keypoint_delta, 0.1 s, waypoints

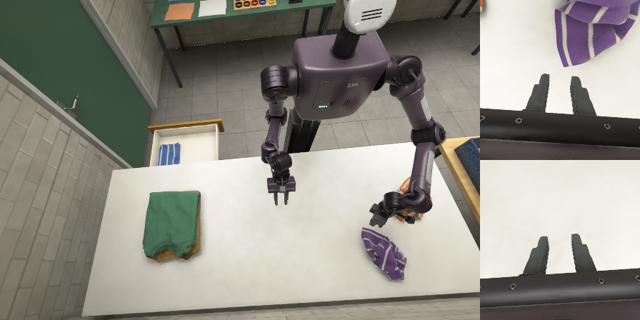R 95 969 280, 2 87 -50, -100 0 -5, 30. L 527 1110 220, 3 99 -13, -64 -8 -77, 28. Base. Camera 2014, -8 89 45, 100 9 0

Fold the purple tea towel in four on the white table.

R500500499501500501501501501 L499509489502503504497501508 B499500500
